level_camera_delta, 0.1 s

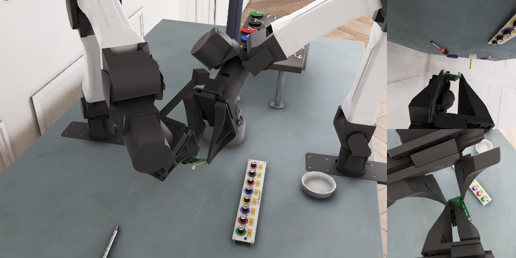R 2 468 616, 40 86 33, 75 -10 -65, 11. L 18 491 624, -45 43 -78, 85 -6 -52, 39. Camera 1366, 0 57 82, 100 -1 0

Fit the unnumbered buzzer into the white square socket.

R498501500498497500490 L499499500498504496490
